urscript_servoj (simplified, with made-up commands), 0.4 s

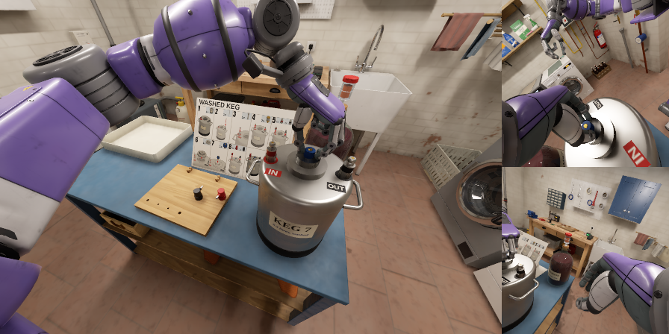R joints 123 95 -63 122 -79 64 -151, 435 -314 392, 17 32 -93, 97 10 21, 20, tips 15 29 125, 24 64 125, 6 64 125, -10 40 66. L joints 126 32 -81 92 119 -71 -37, 484 -3 313, 1 -1 -100, 12 99 -1, 21, tips 16 -30 125, 23 -65 125, 6 -66 125, -10 -42 56. Torso joints 398. Base. Head 18 43. Camera 176 26 524, 70 23 -68, 32 -95 0
right: servoj([2.1382, 1.6626, -1.0987, 2.1238, -1.3763, 1.1215, -2.6427])
right: rq_move(202)
right: set_thumb([0.015, 0.029, 0.125])
right: set_index([0.024, 0.064, 0.125])
right: set_middle([0.006, 0.064, 0.125])
right: set_ring([-0.010, 0.040, 0.066])
left: servoj([2.2057, 0.5587, -1.4171, 1.6045, 2.0707, -1.2457, -0.6445])
left: rq_move(199)
left: set_thumb([0.016, -0.030, 0.125])
left: set_index([0.023, -0.065, 0.125])
left: set_middle([0.006, -0.066, 0.125])
left: set_ring([-0.010, -0.042, 0.056])
set_torso([0.398])
set_base([0.000, 0.000, 0.0000])
set_head([0.3224, 0.7431])

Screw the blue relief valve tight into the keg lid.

right: set_index([0.023, 0.065, 0.125])
left: servoj([2.2322, 0.5880, -1.4462, 1.6739, 2.0017, -1.1781, -0.4647])
left: rq_move(203)
left: set_thumb([0.015, -0.031, 0.124])
set_base([0.000, 0.000, -0.0002])
